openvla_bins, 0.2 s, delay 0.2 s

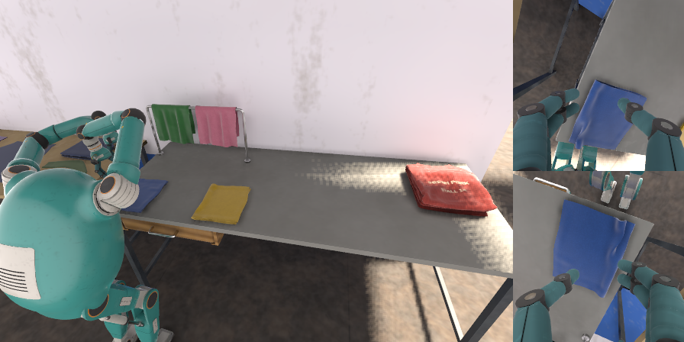R -723 11 1355, 24 79 56, -96 27 2, 55, tips 0 -37 145, 12 35 147, -12 35 147. L -750 -87 1507, 24 79 56, 96 -27 -2, 55, tips 0 37 145, 12 -35 147, -12 -35 146. Base. Camera 1683, -6 -83 -55

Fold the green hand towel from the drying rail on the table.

144 119 130 129 116 112 111 128 128 128 128 128 128 128 128 128 130 121 127 129 114 111 111 128 128 128 128 128 128 128 128 128 128 128 128
